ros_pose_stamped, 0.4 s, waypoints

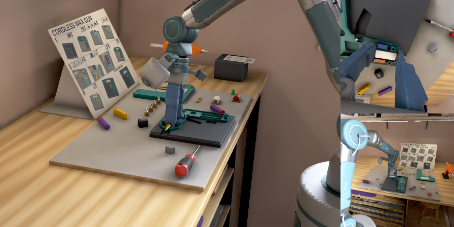R 543 -112 62, 1 20 -98, 3 98 20, 51. Base. Camera 201 1349 628, 22 -91 -35, -97 -25 5
pose: {position: {x: 0.5435, y: -0.1115, z: 0.0617}, orientation: {x: 0.016, y: 0.995, z: 0.099, w: 0.006}}
gripper: {position: 0.0514}
base: {forward: 0.0000, left: 0.0000, turn_left: 0.000}

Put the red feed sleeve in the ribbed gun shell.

pose: {position: {x: 0.5315, y: -0.1435, z: 0.0958}, orientation: {x: 0.016, y: 0.994, z: 0.105, w: 0.006}}
gripper: {position: 0.0304}
base: {forward: 0.0000, left: 0.0001, turn_left: 0.000}
